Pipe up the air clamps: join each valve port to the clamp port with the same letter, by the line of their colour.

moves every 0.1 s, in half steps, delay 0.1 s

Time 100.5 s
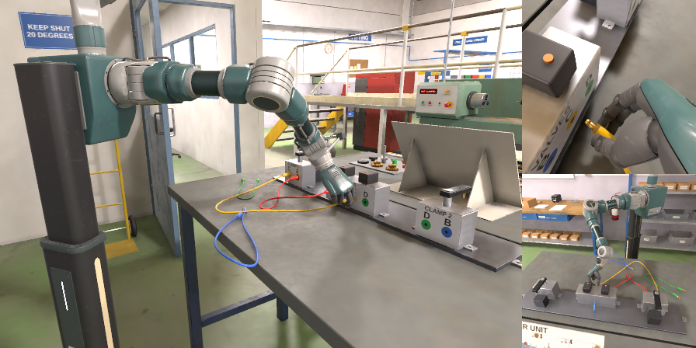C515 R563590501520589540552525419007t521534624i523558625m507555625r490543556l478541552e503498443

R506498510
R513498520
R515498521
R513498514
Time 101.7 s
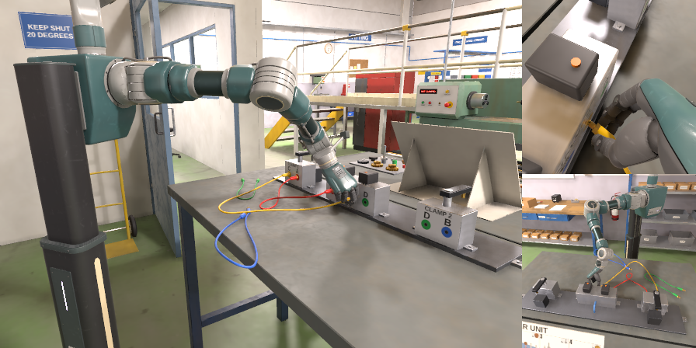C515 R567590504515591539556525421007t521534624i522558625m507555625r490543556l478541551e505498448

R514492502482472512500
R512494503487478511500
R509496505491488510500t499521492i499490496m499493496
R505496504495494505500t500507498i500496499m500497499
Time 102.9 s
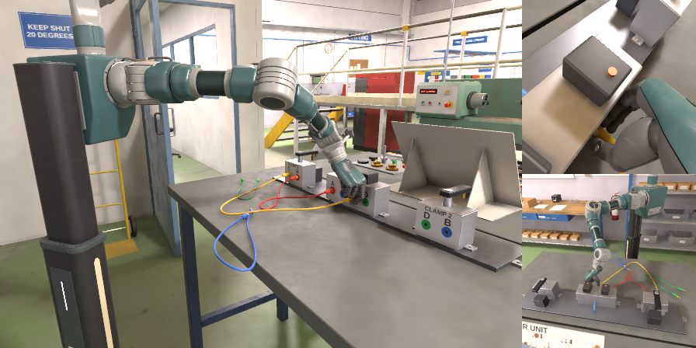C515 R569589504499596529567522429015t520529624i522560624m507559625r490543556l478541551e506498452

R494500498504512501500i503510501r500498506l501497504
R490500497506520502500t496500500m499503500r500499504l501498505
R485502494506526502500i503506500
R481502495506530502500i502503500r500500502l501499503
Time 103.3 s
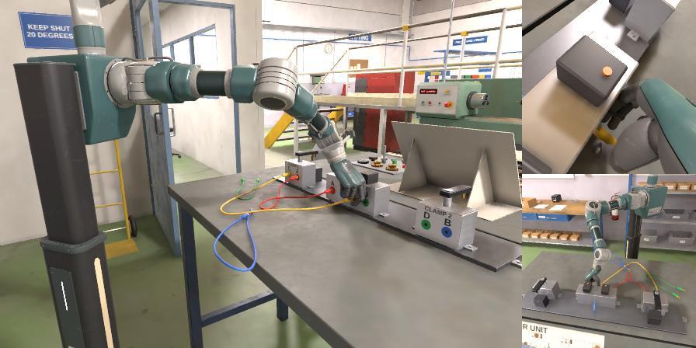C515 R569589504502595531559524423024t516528624i524569625m507565625r490541561l479539556e506498452

R481500495508532502500i499497500l500500502
R481500495508532500500i498495500r500500502l500500502
R483502493506528500500r500500502
R487500494504518499500r500500502l500500501
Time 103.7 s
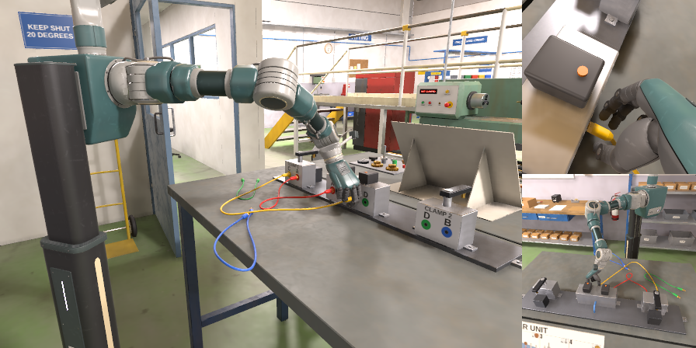C515 R566590503508593534542528414023t516528624i524568625m506565625r490541563l479539558e506498451

R494498498i500499500
Rr500499501
Rr500499501
hold
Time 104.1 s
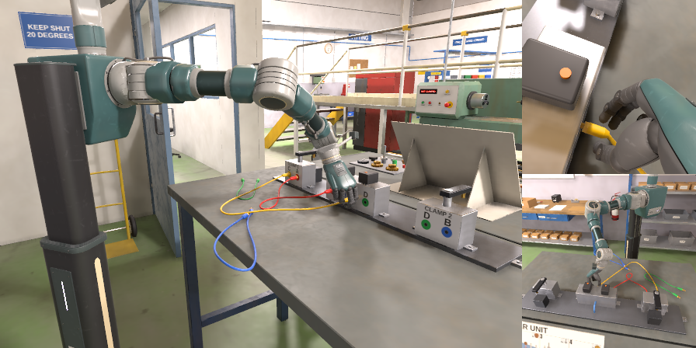C515 R565590503512593535535529411022t515528624i524565625m506565625r490540566l478539559e506498451

hold
R496498499
hold
hold
R496498499
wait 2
R496500499500504500500t500501500i500499500
R498502501500508500500t500505499i500497499m500498499r500500499l501501500
Rt499501500i500499500m500498500r499500500
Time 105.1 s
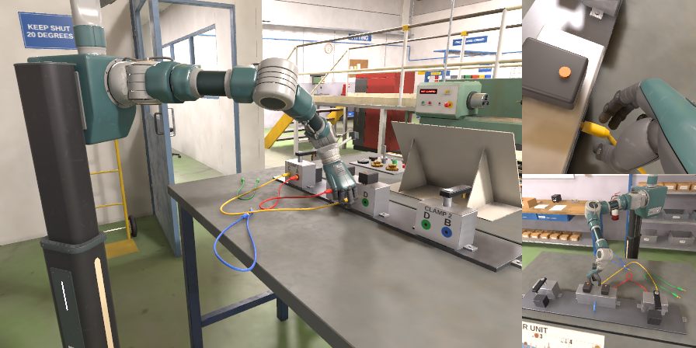C515 R565590503512593535534529411021t516529624i524565625m506565625r490540566l478539559e506498451

Rt499503501i500497501m500496501
Ri500497501r500500501
Rt500504500i500495500m500495500
R496498499t500506500i500494500m500494500
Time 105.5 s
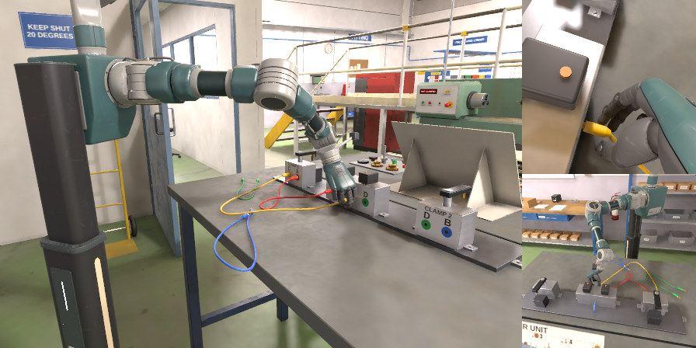C515 R565590503513593535532529410014t515532625i524561626m506561626r490540566l479539559e506498452

Ri500494500m500494500
Rt500500499i500494500m500495500
Rt500499499i500499499m500494499
Rt501514496i498492497m500495497r500500499l500500499
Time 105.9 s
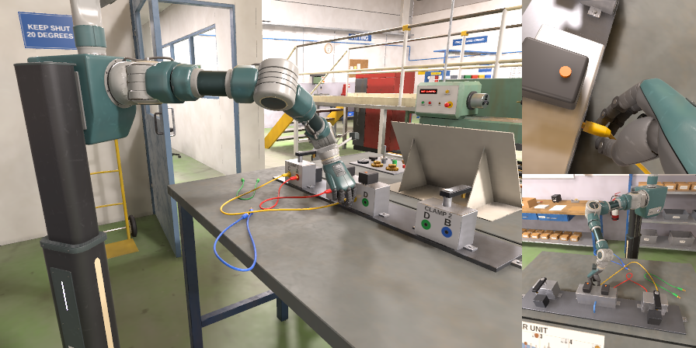C515 R565591503513593535532529410007t515533625i524557627m506554626r490540566l479539559e506498452

Rt503526492i497487495m499491495r500500497l500500497
Rt504533486i497484493m499489493
Rt503524491i498488495m499492496r500500497
R499496496497496503500t504522491r500500497l501501498
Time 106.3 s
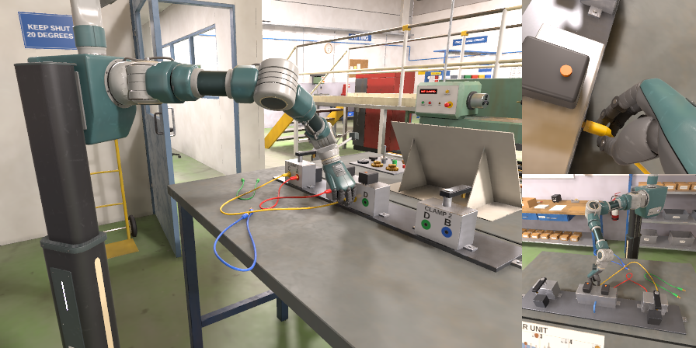C515 R565591504513593535533529410001t514537624i525555626m506552624r490540563l479540557e507498452

R503494497496490507500t504521492r500500497l501501498
R501494498r500500497l500501498
R498494499499498502500
Rt505525490i496487495m500492496r500501497l500500498
